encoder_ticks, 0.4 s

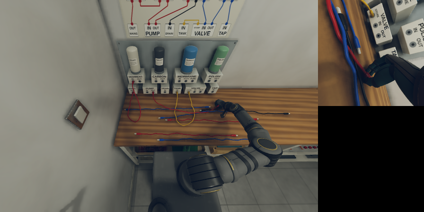R joints 81 86 66 73 -49 19 -64, 562 -338 835, 32 -27 -91, 90 40 20, 13, tips 11 27 105, 20 52 106, 5 53 106. Torso joints 572. Base. Head 0 52. Camera 13 158 1537, 62 0 -79, 0 -100 0
2971,3032,2804,2883,1490,2264,1318,13,11,27,105,20,52,106,5,53,106,572,0,0,2048,2047,2641

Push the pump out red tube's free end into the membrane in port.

2971,3039,2807,2880,1490,2264,1313,0,14,42,100,19,44,103,5,45,103,571,0,0,2048,2047,2641
